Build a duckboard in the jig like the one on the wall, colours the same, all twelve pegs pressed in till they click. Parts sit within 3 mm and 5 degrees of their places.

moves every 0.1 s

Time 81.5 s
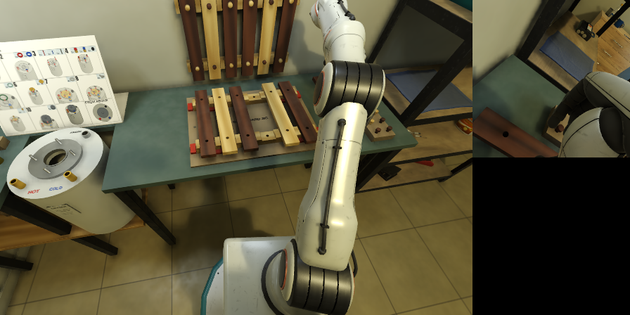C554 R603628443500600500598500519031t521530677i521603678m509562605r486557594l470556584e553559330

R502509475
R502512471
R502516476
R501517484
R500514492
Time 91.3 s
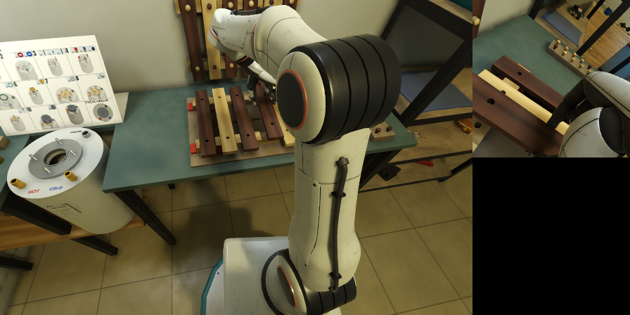C554 R528625404500600500599500516026t521534676i521599678m509564589r486560580l469560573e528535299

hold
R501498499
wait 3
R494509496501498494500
R488518494501497489500
R489521495501498490500
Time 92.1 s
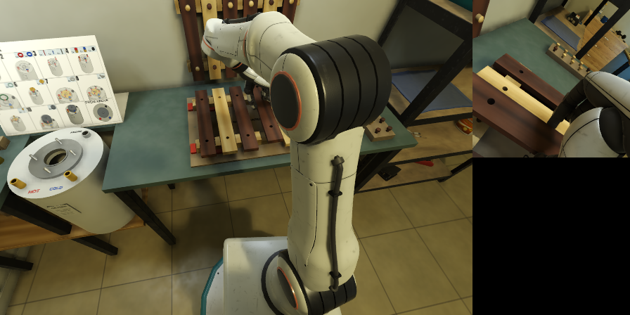C554 R526629403508600501598492519026t521534676i521599678m509564589r486560580l469560573e526536300

R496516498501499495500
R498510498
R497503498
R499500499500500504500
R503501500499500507500
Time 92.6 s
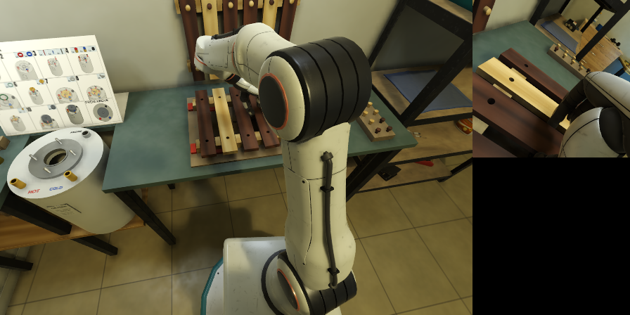C554 R524634403511599502598489519026t521535676i521600678m509564589r486560580l469560573e524537301

R505503500499500509500
R505503499499500508500
R504501499499500505500
hold
hold
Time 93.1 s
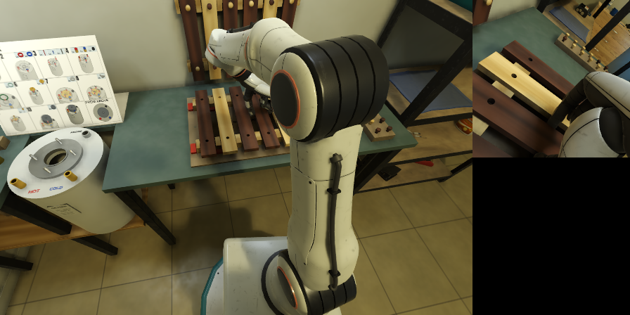C554 R525635403500600500598500520026t521534676i521600678m509564589r486560580l469560573e527536300

Rt501517496i502484496r500501499
Rt500506499i501494499
Rt500499500i500501500r500499500
Rt500499500i500501500r500499500
Rt500498500i500502500
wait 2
R500494499t500499500i500501500
R500488499
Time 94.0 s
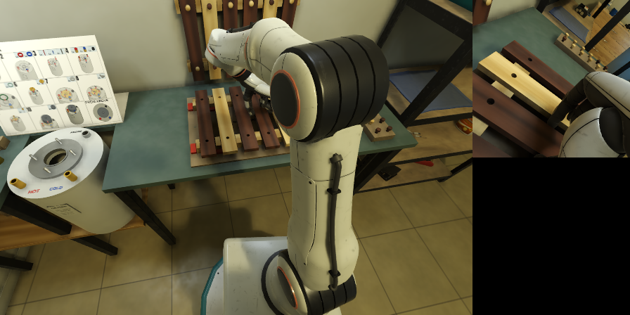C554 R525635403500600500598500519031t521532677i522602678m509564589r486560580l469560572e527536300

R501481499t500499500
R501477499t500499500m500498506r500498503l501498504
R501477499m500497510r500498509l500499505
R501480499m500497511r500499507l501497508
R501487500m500500509r500499504l500499505
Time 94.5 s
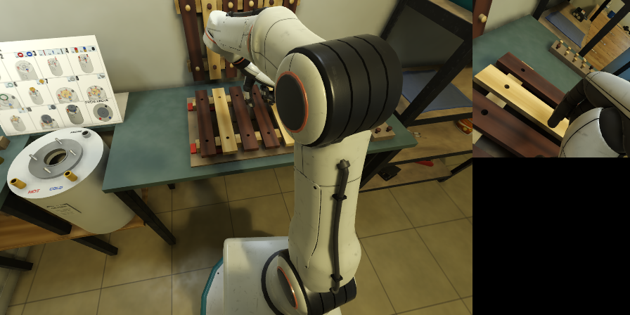C554 R525625403500600500598500519030t521531676i521603678m509561597r486557586l469558577e528535297

Rm500501506r500500503l500500504
Rr500500503l500500502
Rm499500502r500500503l501500502
R500499499r500500502
Rt500495501i499506501l501499502
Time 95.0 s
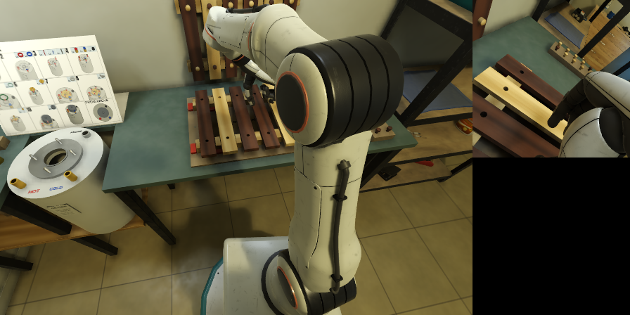C554 R525623403500600500598500519030t521531676i522603678m509561605r486557591l469557583e528535297

Rt500481503i499521503r500500501
Rt500467501i500531501r500500502
Rt501465499i501536497
Rt500472496i501525495r500500502
Ri500513497
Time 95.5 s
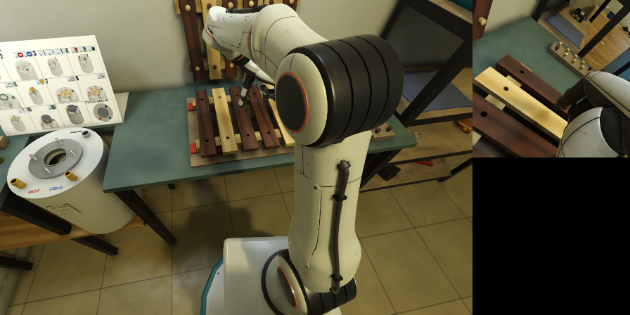C554 R525623403500600500598500519094t521488676i522645677m508561605r486557594l470556584e528535297

hold
hold
R513500498500498500500t500506501i500498500
R528500496500496499500t500512501i500492502
R542500494499494499500t500515501i500487502
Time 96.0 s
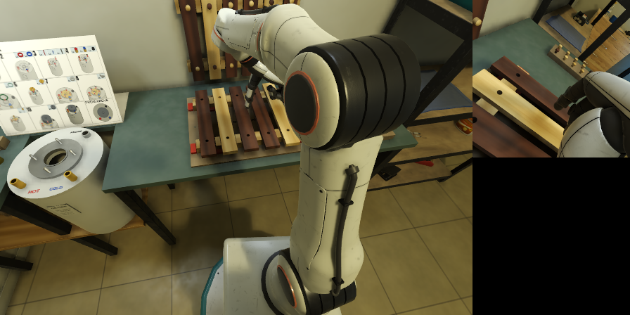C554 R532623402501600499597499524087t521494677i521643677m508561605r486557594l470556584e530534295

R550500493499492499500t500513500i500485501
R555501492499491499500t500512500i500488500
R555501492499491498500t500513500i500490500
R555501493499491498500t500514500i500488500
R555501493499491498500t500512500i500488500
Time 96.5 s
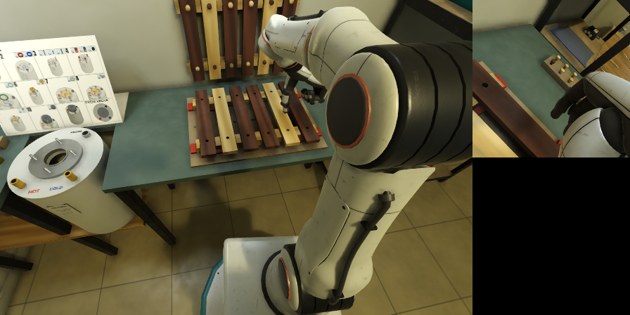C554 R561624399503600497592499540055t521515677i522621678m508561605r486557594l470556584e538530286

R555500493499491497500t500510496i500489499
R555500493499491497500t500509491i500488489
R555501492499491498500t501509484i501488483
R554501492500492497500t501506486i502489481
R554501493500492497500t501503491i502490489
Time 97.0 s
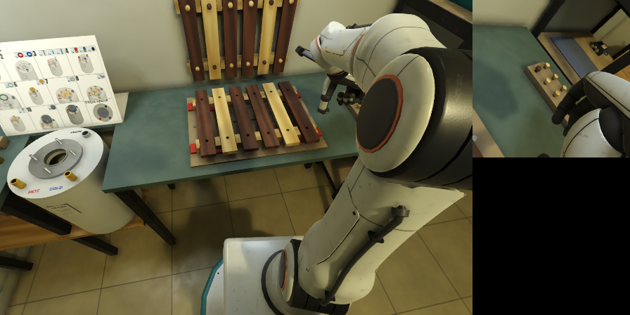C554 R588625396506600495584497554032t522529662i523602661m508561605r486557594l470556584e543529280

R553501493500491497500t501507493i501490495
R556501493500491497500t502512495i501494499
R554501493500491497500i500495500
R551501493500492497500i501495500
R547501494500493497500t500503500
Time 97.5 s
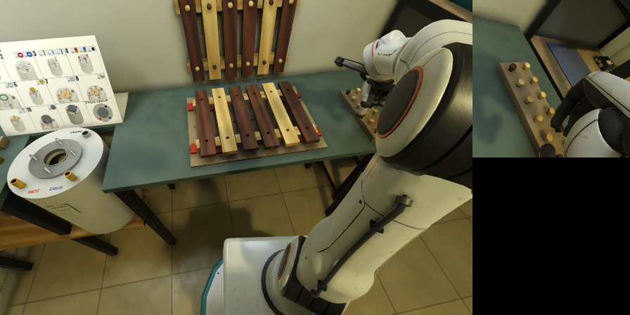C554 R620626393511599495573495568014t525541654i525591657m508561605r486557594l470556584e548529281

R537500495500494498500t500501500
R526500496501496498500t500501500
R513499498t500499499i500498499
Rt500504498i500494497m500501498r500500497l500500498
R500499500500500499500t500501500i500499500m500501501r499500500l500500501
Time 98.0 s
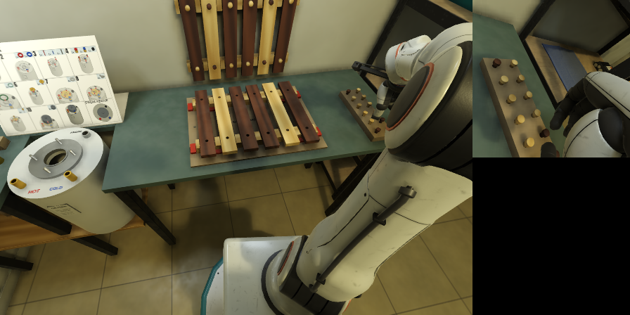C554 R629627392513599496570494572010t524544653i525587655m508562603r486557593l470556583e552530283

Rt500501501i500501501
R499501500m500500502r500500501
R499509502
R500519504
R500525503
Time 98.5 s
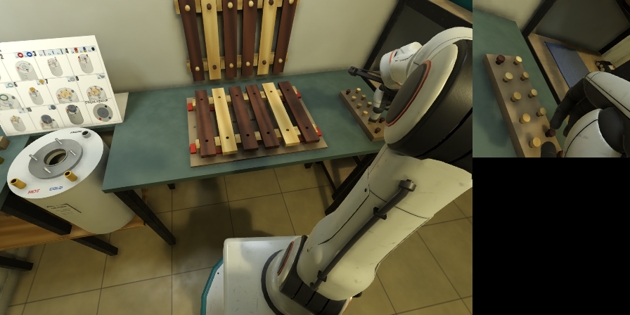C554 R629632393513599496569494572011t524544655i525589657m509562605r486557594l469556585e553531285

R500525501
R499521500
R499517499
R500513499
R500510499
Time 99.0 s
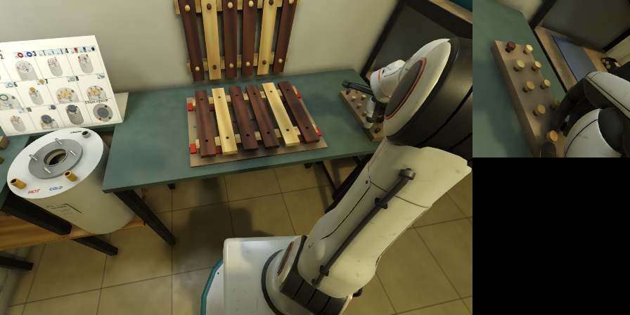C554 R629642393513599496569494572011t524544655i525589657m509562605r486557594l469556585e555532289

R499506499
hold
Ri499500500
hold
Rt500503501i500497500
R501499499t501505501i501495500
R501497498
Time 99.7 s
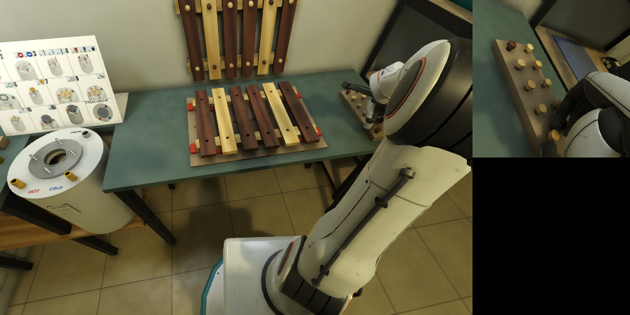C554 R629643393513599496570494572005t524547655i525586657m509561605r486557594l469556585e556532290

R501497499t500503500i500495500
R500497499t500502500i500495500
Rt500502500
Rt500500499i500498499l501500499
Rt500503497i501496497m500500497r500501497l501500497
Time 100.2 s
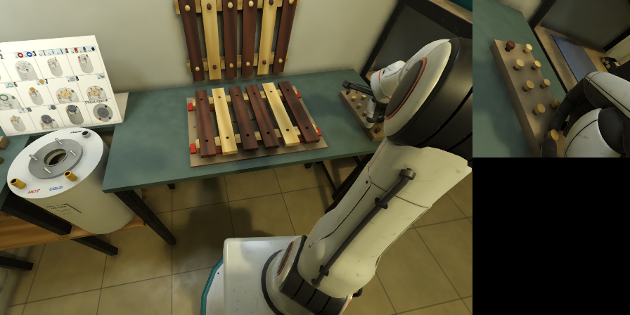C554 R630642393513599496569493572003t524549655i525583657m509561605r486557593l470556585e555532289

R500498499t501507496i502493495m500500495r500500496l501500496
R500493499i501493496r500500496
R500487500t501508497i501492497m500500495r500500496l501501496
R499480500m500500496r500500496
R499473500m500500496r500501496l501501497
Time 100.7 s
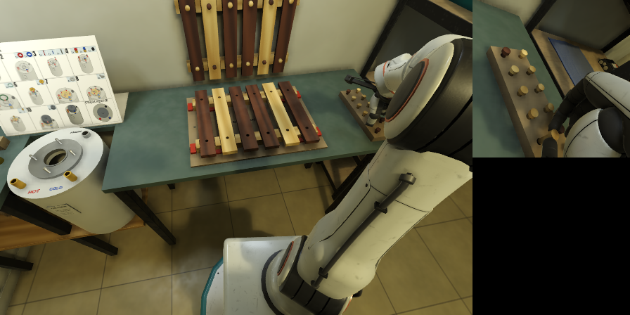C554 R629636393513599496570493572001t525550654i526582656m509562597r486557587l470557579e554532287

R494468498m500500496r500501496l500501497
R486469497m500500496r500501496l500501497
R469478495m500500496r499501496l500501497
R453491492m500501496r499501497l500501497
R443498490
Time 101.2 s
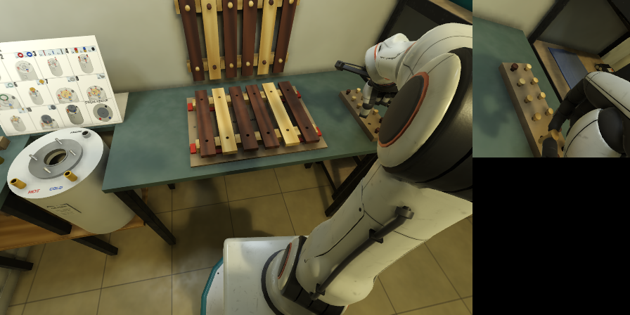C554 R614625390514599497570493572001t525550654i526582656m509562591r486558581l469559574e547529278

R443500489m500502498r500502498l500501498
R443501489
R444501490
R442501490r499502499
R443502490
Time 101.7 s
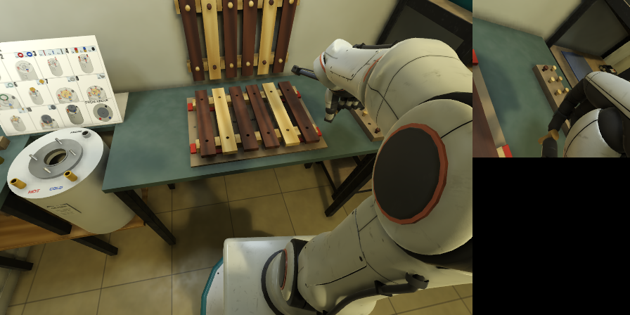C554 R587625386514599497570492571002t525550654i526582656m509564589r486560580l469560572e541527265

R443502490
R443501490
R444501490
R444501491
R443501491
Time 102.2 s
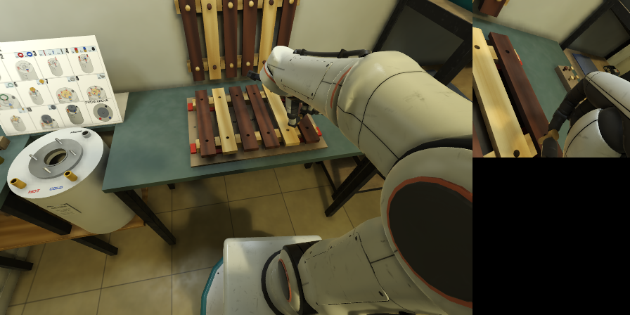C554 R553625380514599497570492571002t525550654i526582656m509564589r485561579l469560572e541527260

R444501491
R444501490
R443501490
R444501491
R443502491
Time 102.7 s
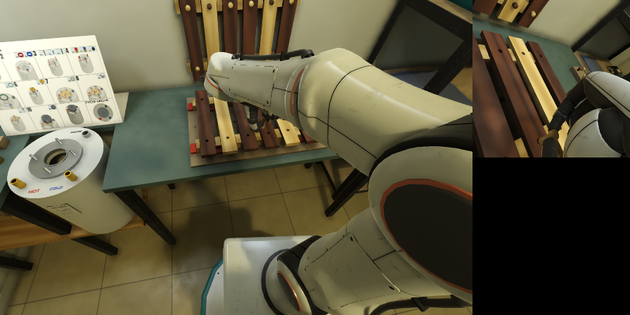C554 R523626375514599497570492571002t525550654i526582656m509564589r485561579l469560572e540527264

R444501491
R444501491
R444501491
R444501491
R446501491
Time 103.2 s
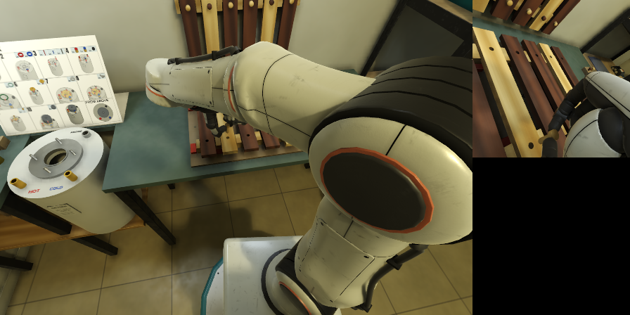C554 R492626369514599496570493571002t525550654i526582656m509564589r485561579l469560572e532528273

R451501492
R461501493
R474501495
R487500498
hold
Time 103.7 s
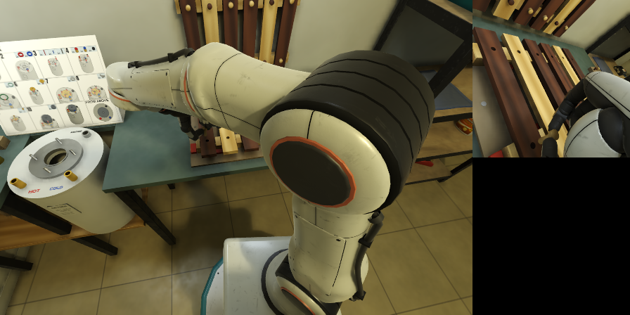C554 R477626367514599496570494572002t525550654i526582656m509564589r485561579l469560572e523530278

R501500500
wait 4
R501499500
hold
hold
hold
R501507499
